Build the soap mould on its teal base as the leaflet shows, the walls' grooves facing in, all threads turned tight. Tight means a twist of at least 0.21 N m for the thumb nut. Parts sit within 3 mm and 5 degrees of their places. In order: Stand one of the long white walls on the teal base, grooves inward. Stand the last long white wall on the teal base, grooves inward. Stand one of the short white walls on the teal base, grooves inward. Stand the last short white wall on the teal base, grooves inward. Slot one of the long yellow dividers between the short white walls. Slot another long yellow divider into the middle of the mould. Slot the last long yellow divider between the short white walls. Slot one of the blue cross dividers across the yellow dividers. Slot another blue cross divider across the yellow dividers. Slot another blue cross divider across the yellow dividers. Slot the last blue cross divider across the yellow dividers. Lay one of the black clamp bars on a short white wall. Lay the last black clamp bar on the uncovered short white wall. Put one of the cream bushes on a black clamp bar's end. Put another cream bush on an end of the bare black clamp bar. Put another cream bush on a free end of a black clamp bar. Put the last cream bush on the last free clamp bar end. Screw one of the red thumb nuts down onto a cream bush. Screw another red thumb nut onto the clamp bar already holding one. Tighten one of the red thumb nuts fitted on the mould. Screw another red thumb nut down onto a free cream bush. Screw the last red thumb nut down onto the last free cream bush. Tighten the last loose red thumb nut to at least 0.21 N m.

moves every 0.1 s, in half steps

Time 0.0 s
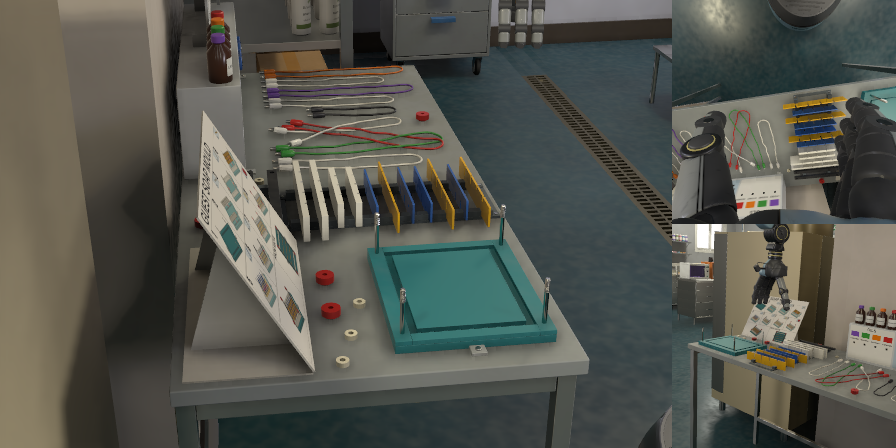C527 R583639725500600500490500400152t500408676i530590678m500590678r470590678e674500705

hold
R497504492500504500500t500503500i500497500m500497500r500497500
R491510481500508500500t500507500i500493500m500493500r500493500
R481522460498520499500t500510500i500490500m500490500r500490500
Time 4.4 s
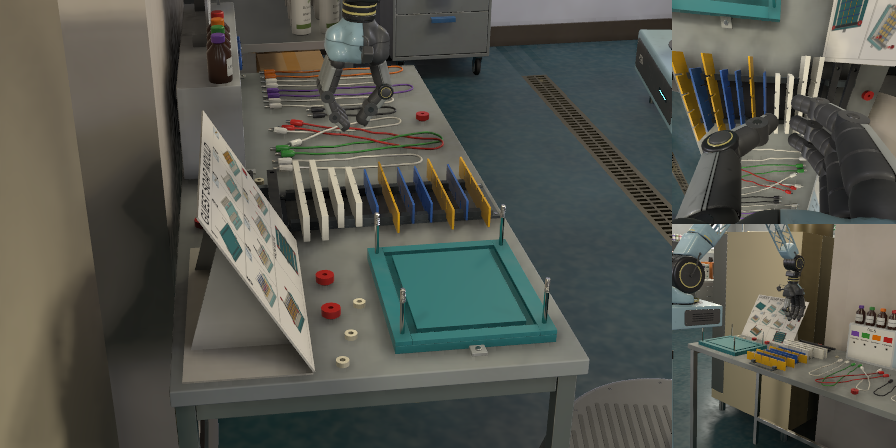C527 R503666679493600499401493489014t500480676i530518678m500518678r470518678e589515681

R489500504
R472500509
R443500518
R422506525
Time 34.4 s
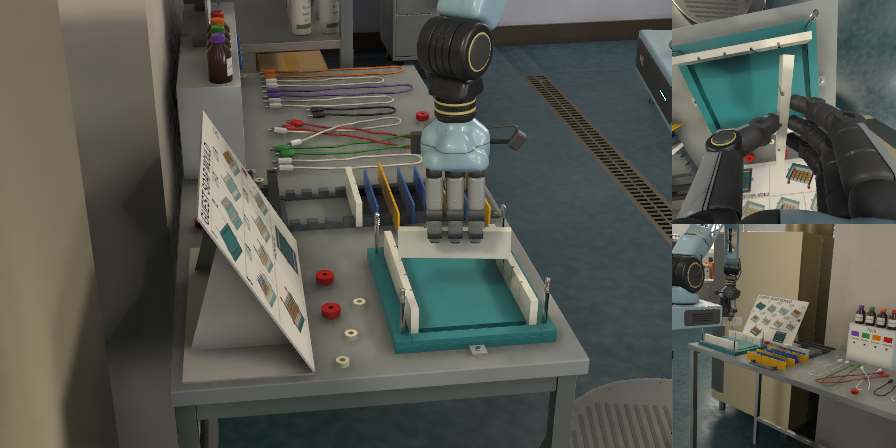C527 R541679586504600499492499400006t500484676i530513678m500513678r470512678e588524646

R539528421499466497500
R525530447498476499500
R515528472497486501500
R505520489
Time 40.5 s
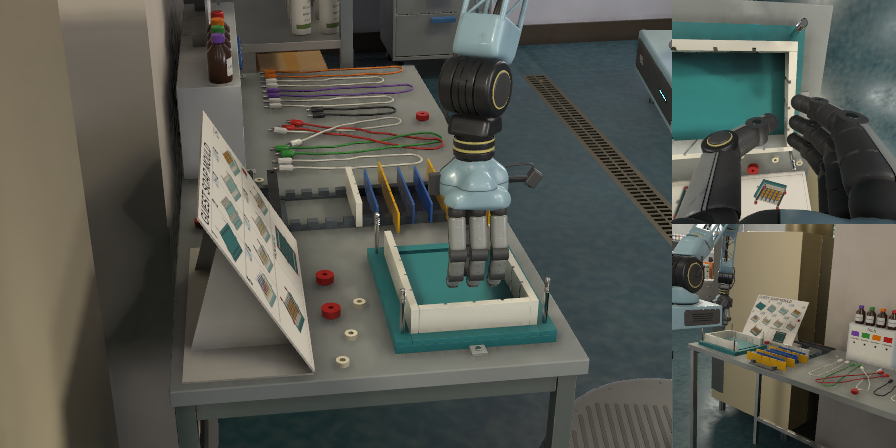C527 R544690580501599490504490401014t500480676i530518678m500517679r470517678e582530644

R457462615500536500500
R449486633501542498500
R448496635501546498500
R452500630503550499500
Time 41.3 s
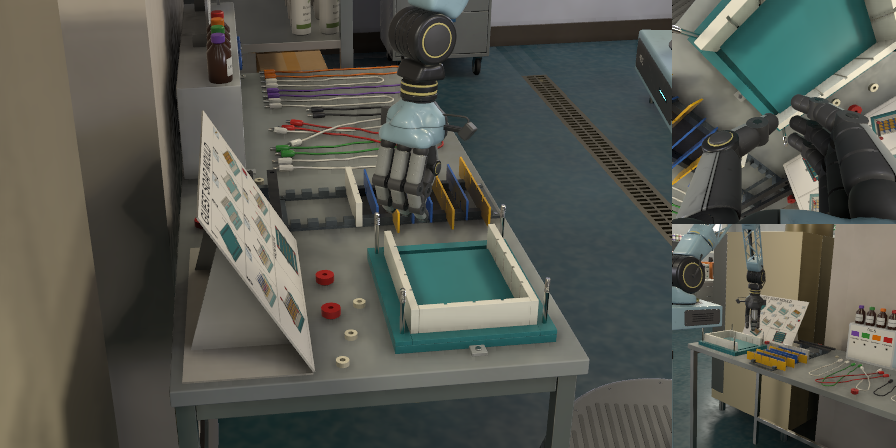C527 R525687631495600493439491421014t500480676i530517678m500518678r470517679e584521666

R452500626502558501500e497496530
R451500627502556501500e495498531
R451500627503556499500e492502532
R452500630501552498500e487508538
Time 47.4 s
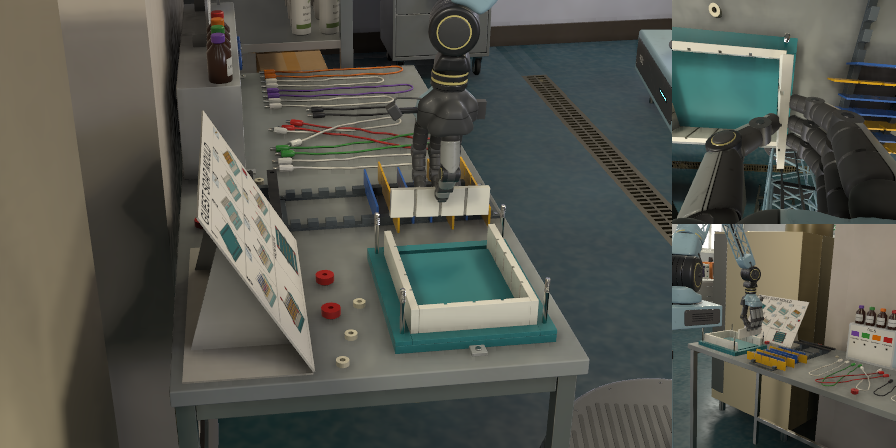C527 R539685638495600501488499599006t500484676i530513678m500513678r470512678e604517636

hold
hold
hold
hold
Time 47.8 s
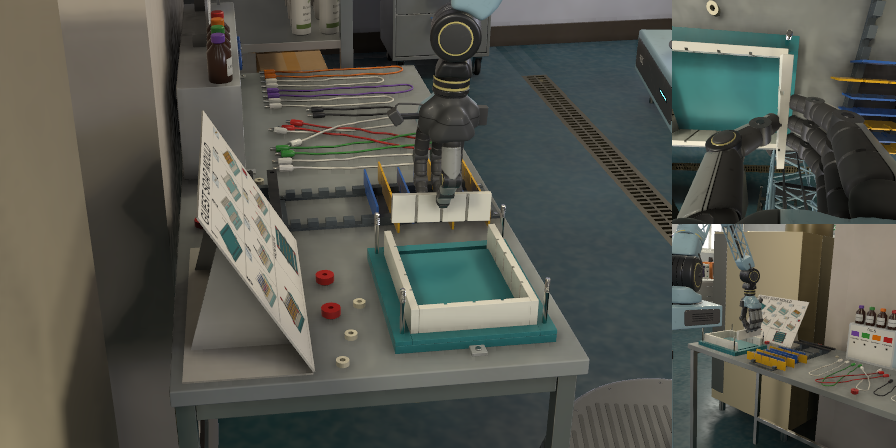C527 R539686637495600501489499599006t500484676i530513678m500513678r470512678e603518635

hold
Ri500485494
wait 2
R497510501496500500500
R497520501493500501500
R496522503
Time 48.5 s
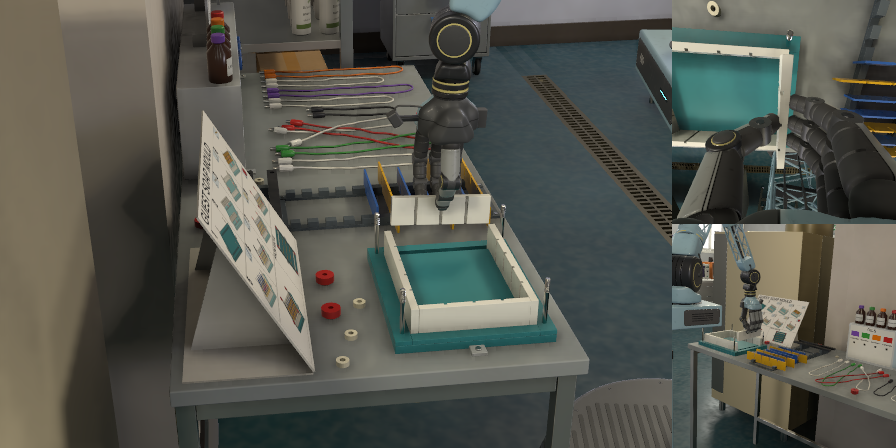C527 R539688637495600499489501599006t500484676i530513678m500513678r470512678e601519637

R499514502
R507508499
R510506502
R505512503499500497500
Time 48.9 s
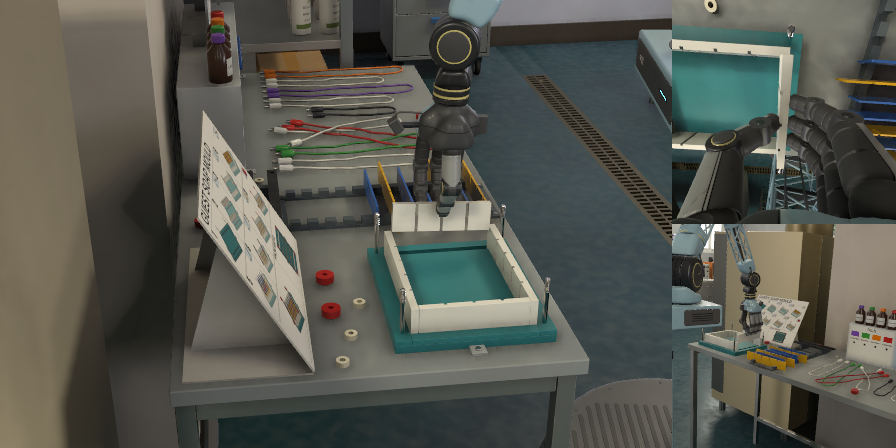C527 R540691638495600498489502599006t500484676i530513678m500513678r470512678e599519638

R500520500500500496500
R496530498500500496500
R496532498500500496500
R497530501
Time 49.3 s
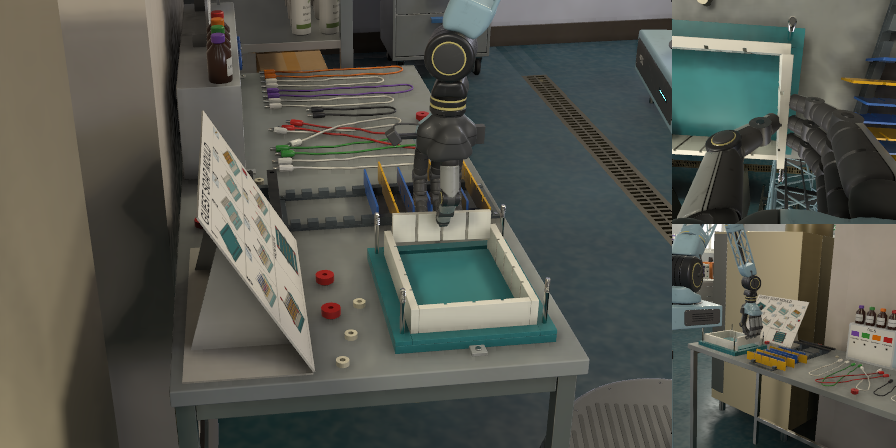C527 R539696637498600498489502599006t500484676i530513678m500513678r470512678e594523637

R499524502
R500514500
Rt500522490
hold
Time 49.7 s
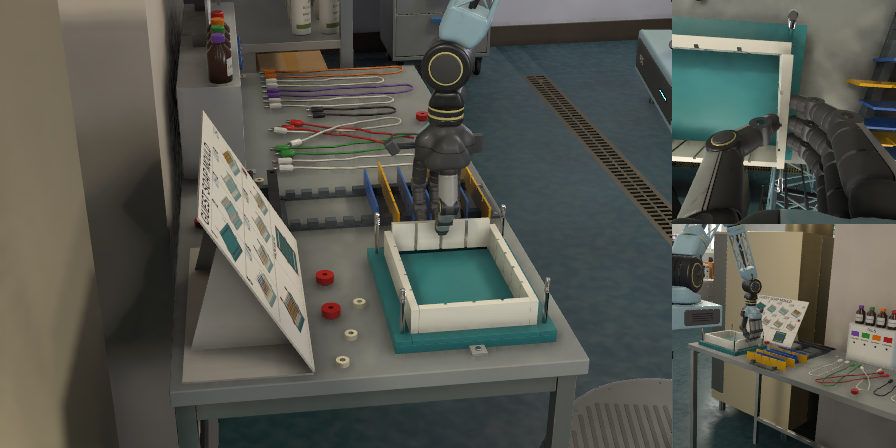C527 R539699637498600498489502599006t500484676i530513678m500513678r470512678e591526637

hold
hold
R502504501
R501508503
R501508503
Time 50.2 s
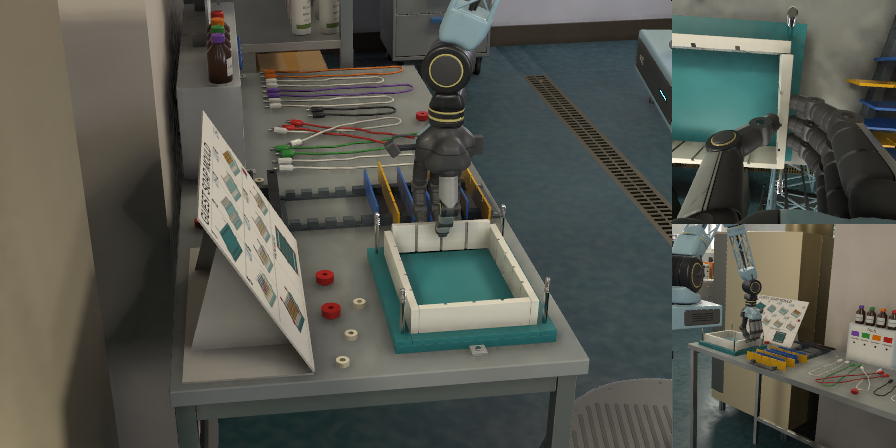C527 R539700638498600498489502599006t500484676i530513678m500513678r470512678e591526637

R499504502
R500502500
R501502503
R500502504
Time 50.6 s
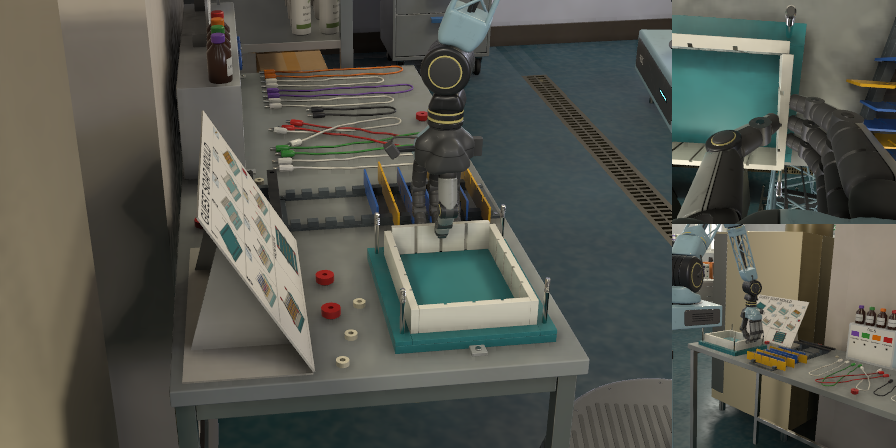C527 R539701638498600498489502599006t500484676i530513678m500513678r470512678e590527638

R499500506502500501500
R500502504i500484493
R499504497507500499500
R499510493513500500500
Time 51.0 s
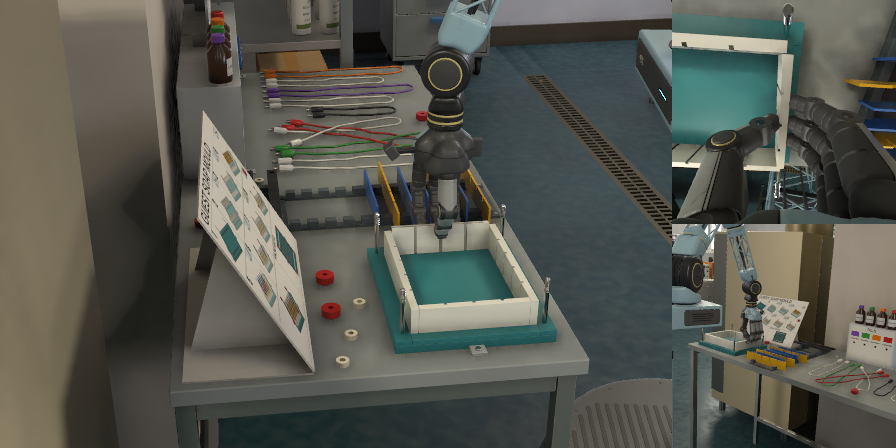C527 R539701639498600499489501599006t500484676i530513678m500513678r470512678e590527636

R500512487518500500500
R501508489515500500500
hold
hold
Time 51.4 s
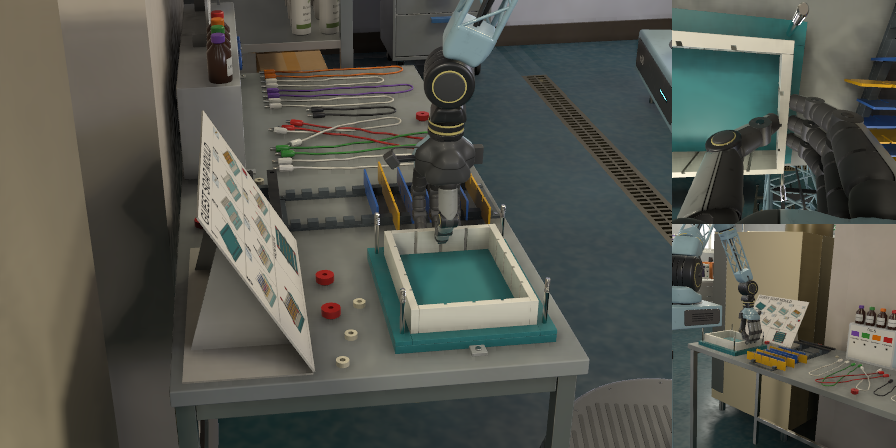C527 R539703637499600508489492599006t500484676i530513678m500513678r470512678e595532624

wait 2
Rt500517493i500488495m500492497r500490496
Rt500506498i500496498m500497499r500496499
Rt500499500i500501500m500501500r500501500
R500500500
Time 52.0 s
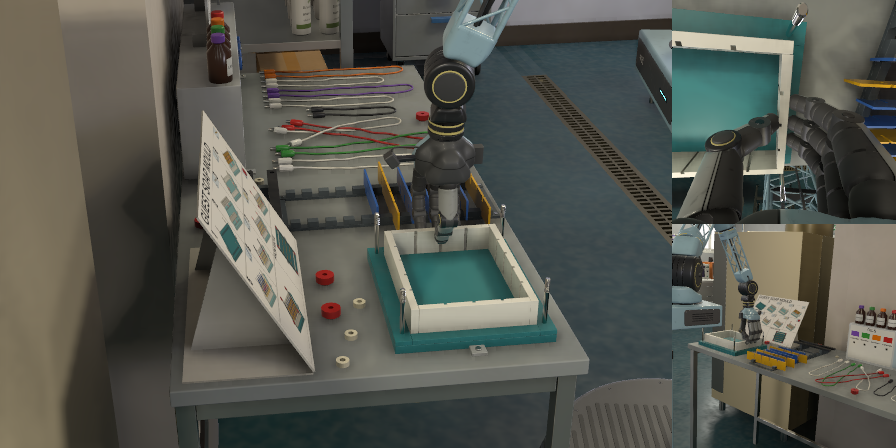C527 R539703637499600508489491599007t500483676i530513678m500513678r470513678e595532623

R500498500t500499500m500501500r500501500
Ri500501500
R499496502t500499500m500502500r500501500
R499494502t500499499i500501499r500502499
R502482501
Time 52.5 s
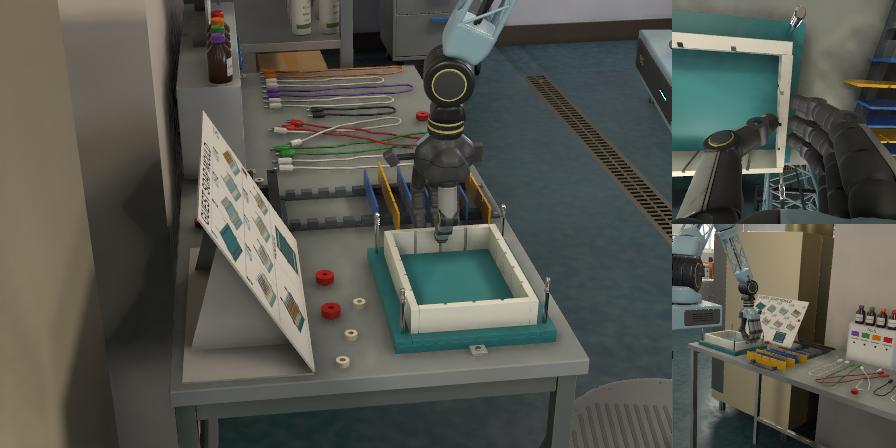C527 R539702637499600508489491599012t500480676i530515678m500516678r470515678e595531623

R501468503500498500500i500501500r500501500
R496452514500486500500
R489442532500470500500t500501501i500502501r500501501
R481452560503448499500i500501500r500501500
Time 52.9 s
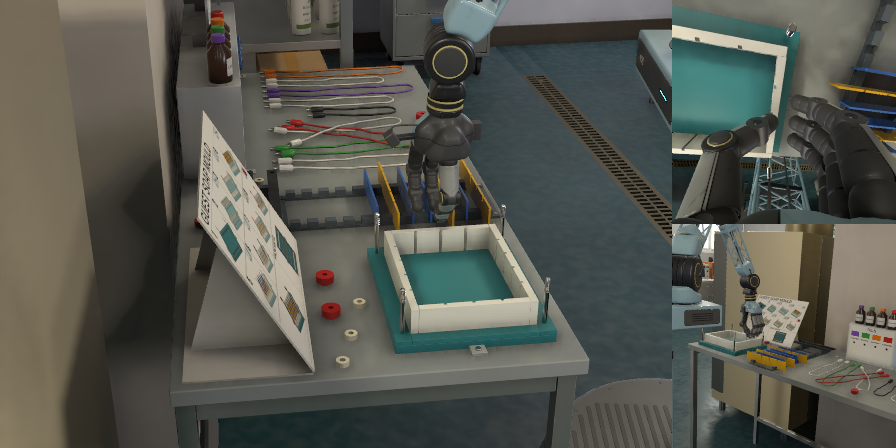C527 R538692641497600508475491597013t500480676i530517678m500516678r470516678e599525628

R473466580504434500500
R467484589504432502500
R467490589502438501500
R472496584502440501500
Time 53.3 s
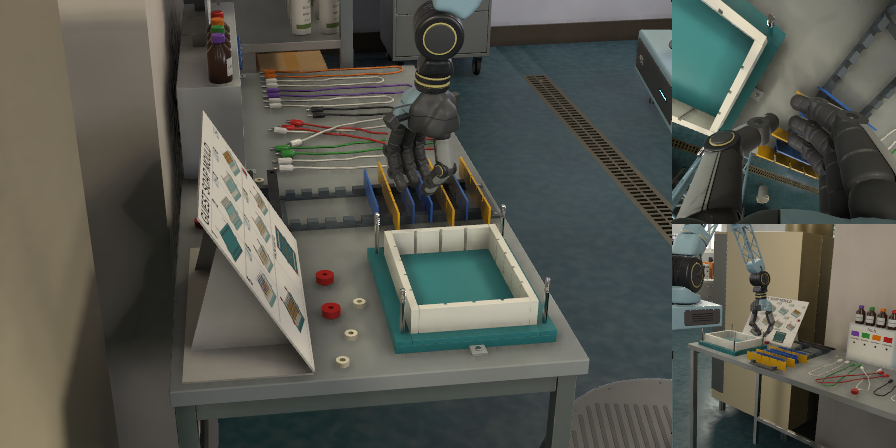C527 R532689658493599508435489576012t500481676i530517678m500516678r470517678e595519644

R475498577502440501500
R475500572501440503500e476492579
R473500576501442503500e478496576
R473504580501442503500e475500577
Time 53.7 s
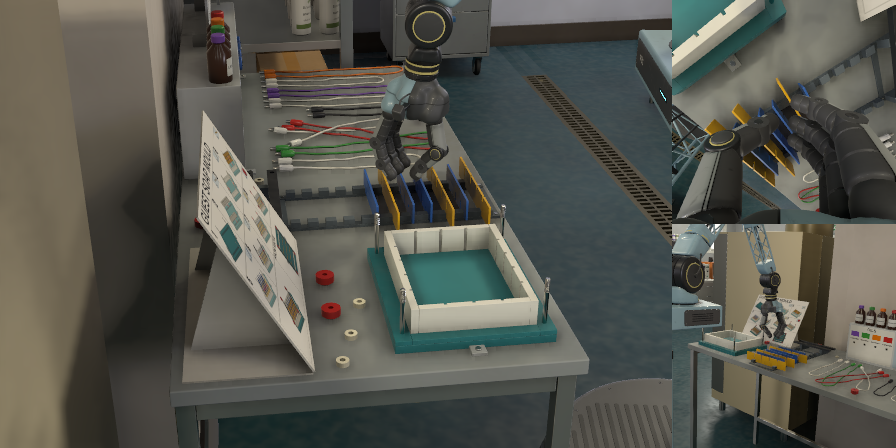C527 R527689673489599505410488543012t500481676i530517678m500517678r470517678e589518660

R473508580501442503500e473502580
R476514575501442503500e473508582
R478518567501442503500e474512585
R482524553501448503500e473516587
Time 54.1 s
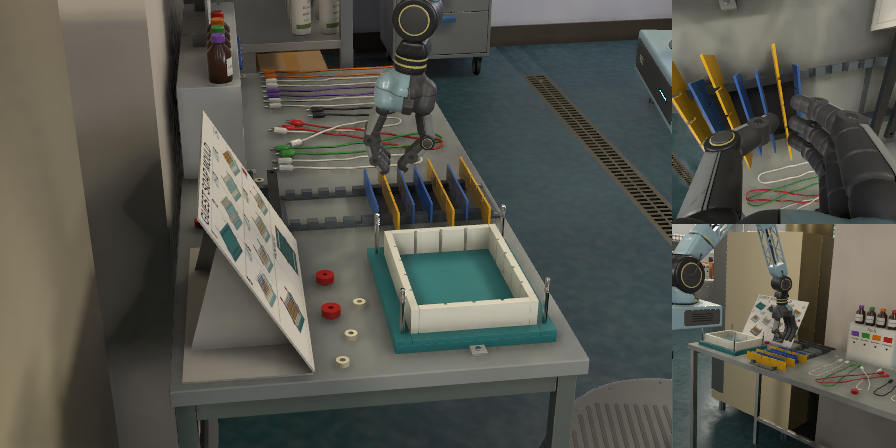C527 R522692688486599501401486504012t500481676i530517678m500517678r470517678e584520676

R487528542499458502500e473518580
R493530525499474502500e476520555
R497526512e481518526
R499514502e489510508
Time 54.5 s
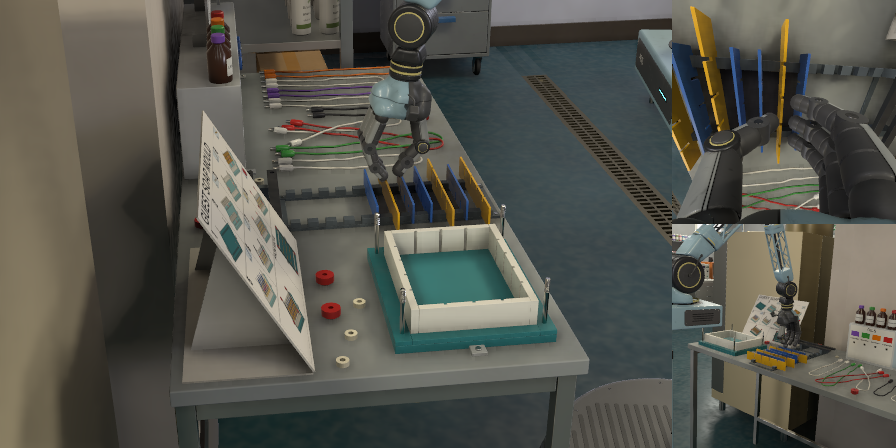C527 R521697692486599498402486488012t500481676i530517678m500517678r470517678e579523688

Re496504503
R499500502
R500500500
hold
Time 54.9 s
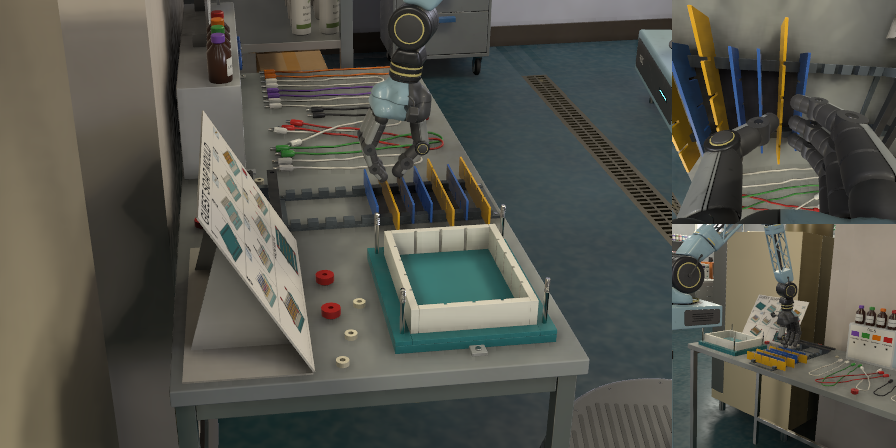C527 R520698692485599499402485489012t500481676i530517678m500517678r470517678e579524688

hold
hold
R500506500t500502499i500498500m500498500r500498500
R499514497t500503499i500499500m500499500r500499500
R499520497t500506498i500498499m500498499r500498499
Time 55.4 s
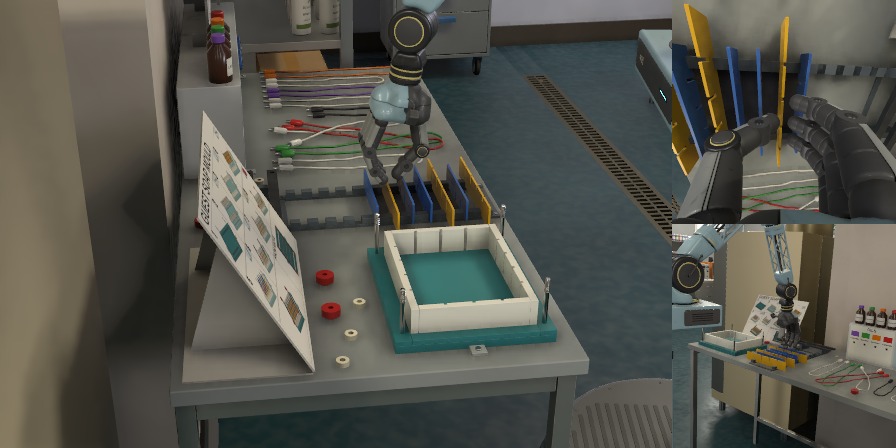C527 R520700692485599499402485489009t500483676i530516678m500515678r470516678e578525688

R500520496t500501500i500499500m500499500r500498500
R501524498t500502500i500498500m500499500r500499500
R501526498t500498501i500500501r500500501
R500524500
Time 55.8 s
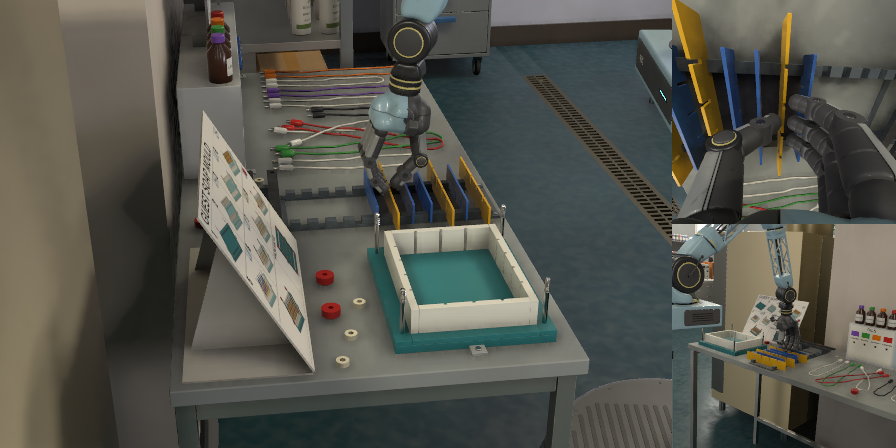C527 R520704691485599499402485489007t500484676i530515678m500515678r470515678e574528688

R500518500
R500512500i500499500r500499500
R500508500
hold
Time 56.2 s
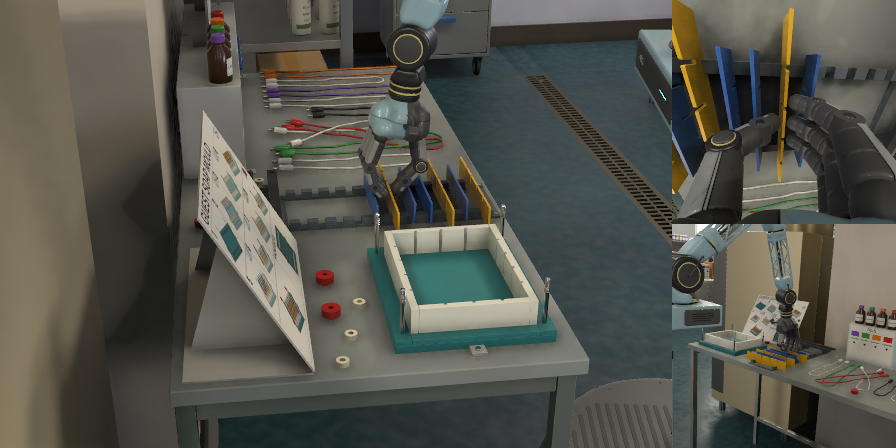C527 R520707691485599499402485489008t500483676i530514678m500514678r470515678e573530689

hold
hold
Rt500504500i500496500m500497500r500496500
Rt500505500i500494500m500496500r500495500
Rt500505500i500494500m500495500r500495500
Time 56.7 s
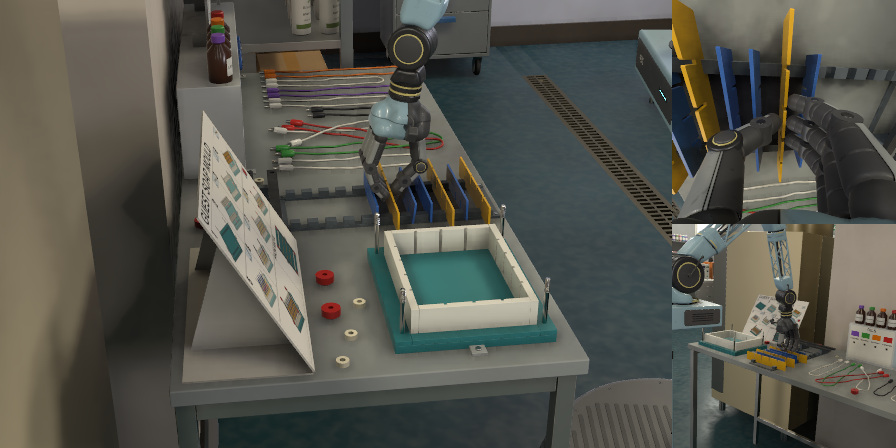C527 R520707691485599499402485489004t500485676i530512679m500512678r470512678e572530689

Ri500498499m500495500r500495500
Rt500501499i500498499m500498500r500499499
Rt500510495i500494497m500497498r500495497
Rt500519491i500489496m500493496r500491496
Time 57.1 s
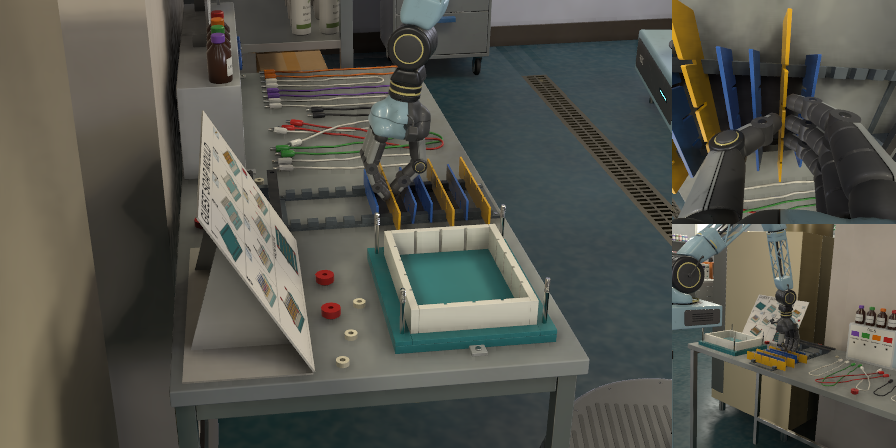C527 R520707691485599499402485489001t500486676i530510678m500510678r470510678e572530689

Rt500525487i500486494m500489495r500488495
R500494500t500523488
R501482498r500488495
R502464492
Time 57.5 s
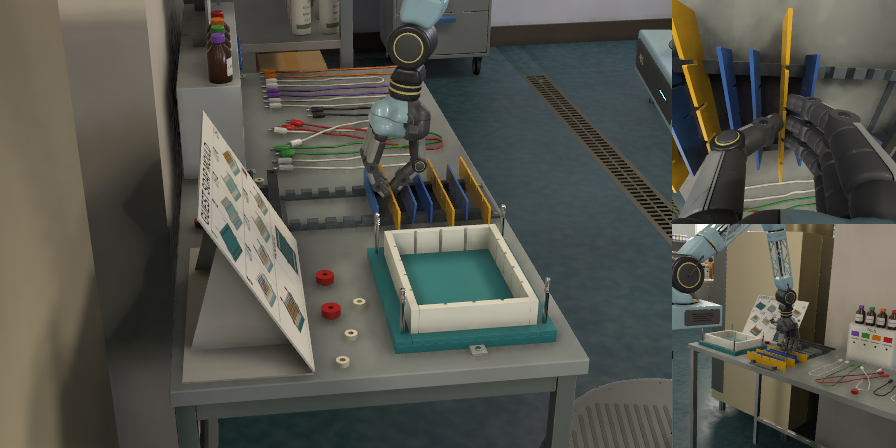C527 R520705691485599499402485489000t500488675i530509678m500510677r470509678e573529689

R502446481
R506434459
R511430430498500499500
R515438401
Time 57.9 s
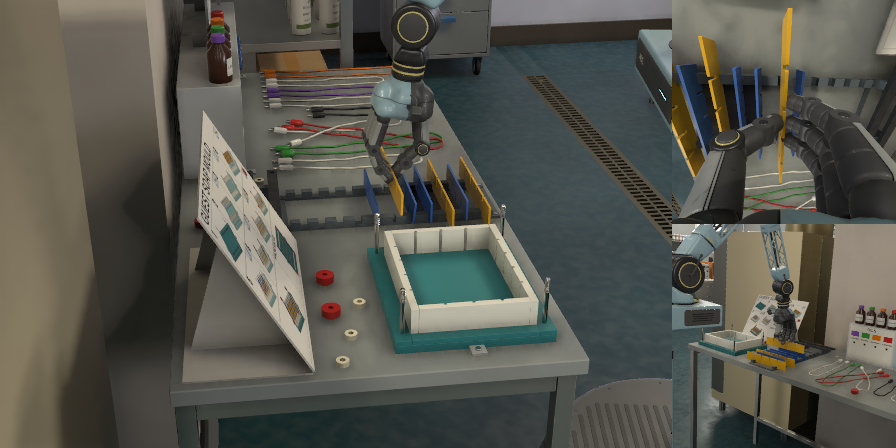C527 R521693684485599498402485489000t500488675i530509678m500510677r470509678e582521682

R518454381
R520470368500500500500
R520484363498500499500
R519492365
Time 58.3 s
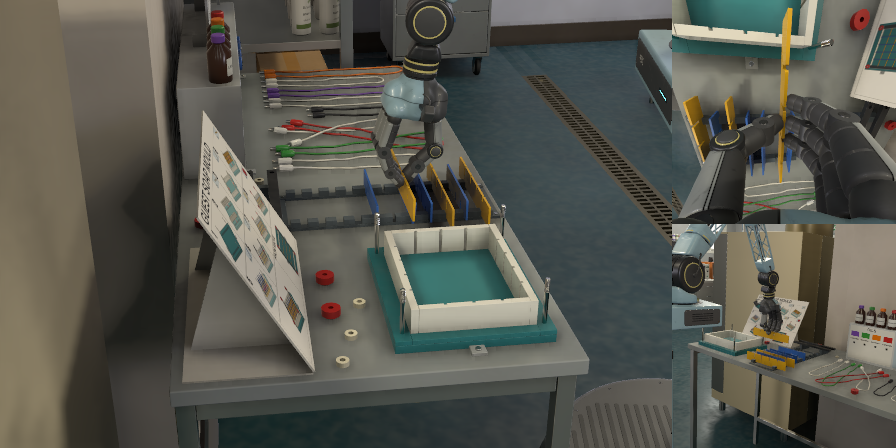C527 R525686658485599497402485489000t500488675i530509678m500510677r470509678e590516664

R521498366
R521500364
R522500363e533512405
R520502368497500501500e533516411
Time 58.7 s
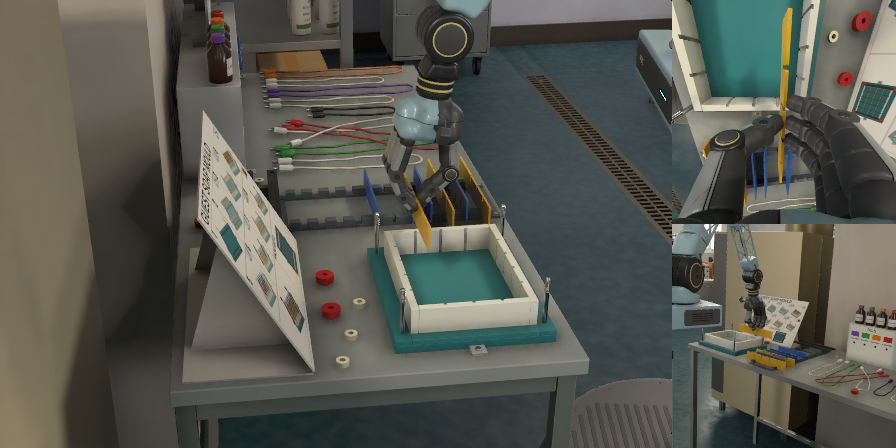C527 R529686631486599497402485489000t500488675i530509678m500510677r470509678e596518645

R519506379
R516506395
R513506416
R509508438
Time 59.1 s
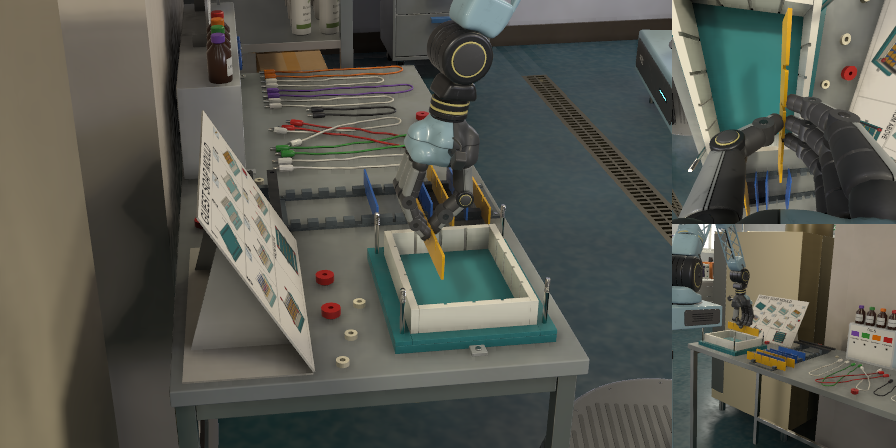C527 R532687610485599496402485490000t500488675i530509678m500510677r470509678e602521631

R507512461498498499500
R502508481
R500504496
hold
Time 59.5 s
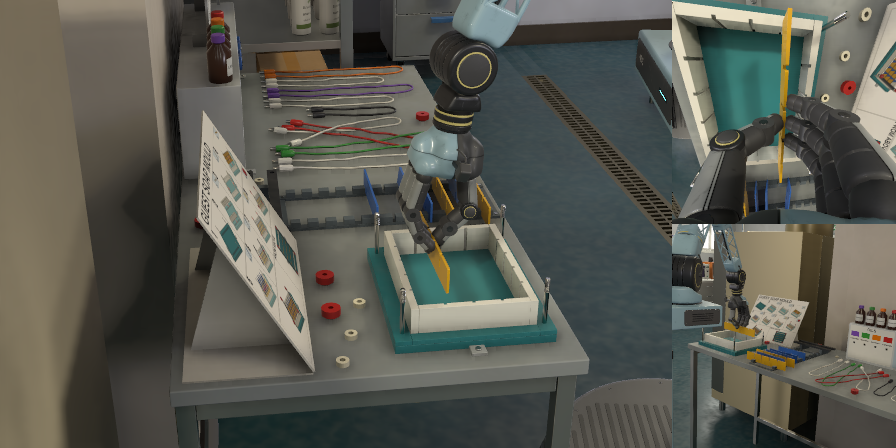C527 R532689604486599496402485489000t500488675i530509678m500510677r470509678e602523628

hold
hold
hold
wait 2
R501508498501502498500
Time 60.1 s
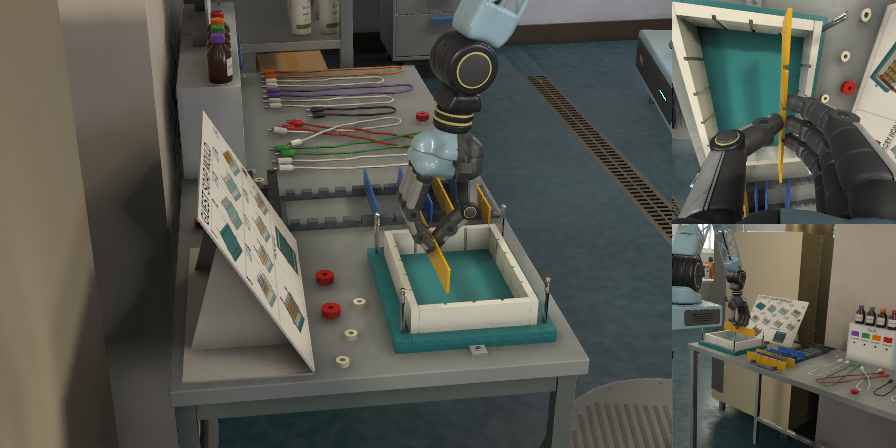C527 R533689604486599495402485489000t500488675i530509678m500510677r470509678e602523628

R501514498499504497500
R501514498499504497500
R500508500
R498502499
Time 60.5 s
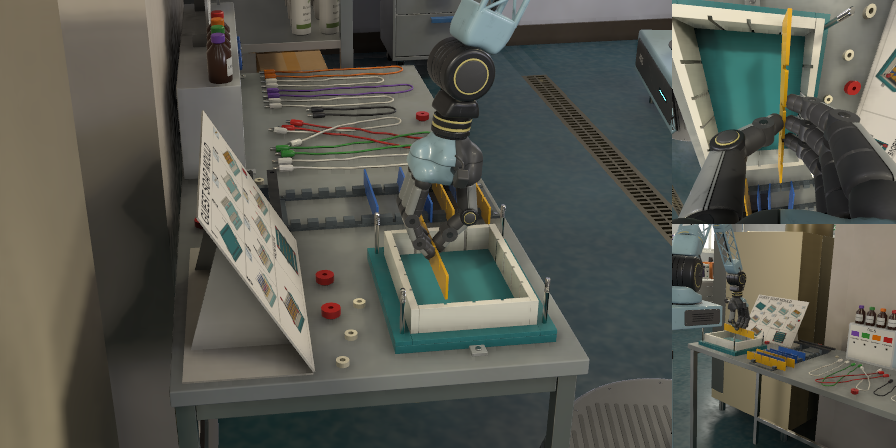C527 R533692604487599495401487491000t500488675i530509678m500510677r470509678e600525627

R496502498
R494502499
R493502501
R499502502500498500500
